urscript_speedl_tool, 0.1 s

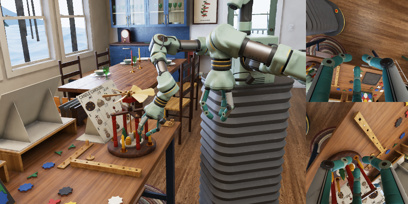R -59 505 1169, -49 87 4, -87 -49 10, 30, tips 0 -23 147, 20 12 147, -20 11 147. L 201 313 839, -1 100 0, 44 1 -90, 30, tips 0 23 147, 20 -11 146, -20 -11 147. Base. Camera 672, -1 30 95, 100 3 0

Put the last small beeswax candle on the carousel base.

speedl(in_tool([0.000, 0.000, 0.000, 0.00, 0.00, 0.00]), a=5) # right
rq_move(202) # right
set_thumb([0.000, 0.000, 0.000]) # right
set_index([0.000, 0.000, 0.000]) # right
set_middle([0.000, 0.000, 0.000]) # right
speedl(in_tool([0.004, 0.003, 0.000, 0.00, 0.00, 0.00]), a=5) # left
rq_move(200) # left
set_thumb([0.000, 0.000, 0.000]) # left
set_index([0.000, 0.000, 0.000]) # left
set_middle([0.000, 0.000, 0.000]) # left
set_base([0.214, 0.019, 0.24])
